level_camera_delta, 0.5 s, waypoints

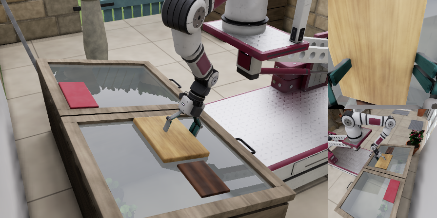R 49 763 1022, -41 89 -19, 80 45 40, 120. Camera 764, -1 54 84, 100 1 0

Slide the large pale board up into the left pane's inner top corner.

R412477462499500501499
